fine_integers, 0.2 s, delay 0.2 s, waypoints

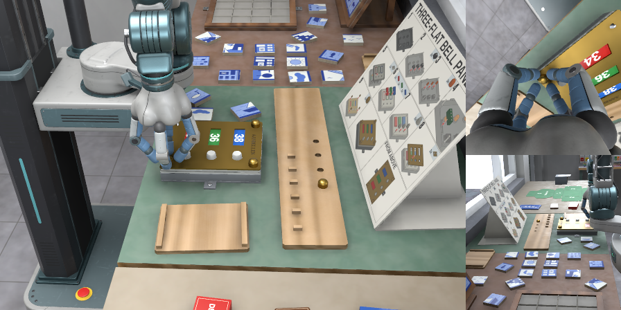R 245 -310 57, 0 0 -100, 100 8 0, 24, tips 0 -22 157, 22 0 157, 0 22 157, -22 0 158. Base. Camera 457 -1209 725, -7 80 -59, 100 7 -3
24470,-30955,5703,21315,23060,76,2444,0,-2180,15722,2201,0,15715,0,2164,15708,-2154,0,15751,0,0,0

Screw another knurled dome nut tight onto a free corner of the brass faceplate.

24457,-31005,5734,8367,30284,74,2427,0,-2114,15731,2212,0,15712,0,2117,15722,-2103,0,15701,9,-1,-6
